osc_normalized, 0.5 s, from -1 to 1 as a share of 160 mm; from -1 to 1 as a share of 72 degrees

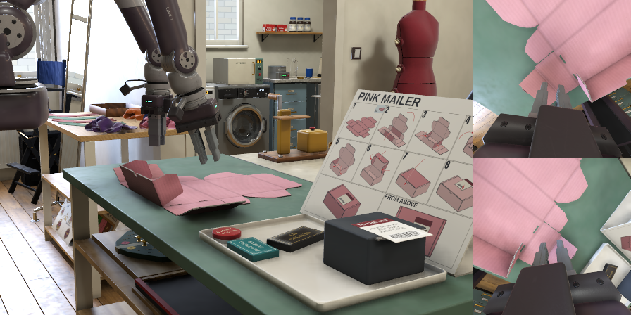R 476 -198 116, 31 0 -95, 76 -60 25, 20. L 449 88 112, -3 0 -100, -70 -71 2, 20. Base. Camera -55 -1428 357, 43 88 -18, 90 -44 0

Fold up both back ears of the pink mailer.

[0.166, -0.111, -0.092, 0.041, 0.065, -0.184, 1.00, 0.159, 0.143, -0.079, -0.001, -0.010, 0.193, 1.00, 0.000, 0.000, 0.000]
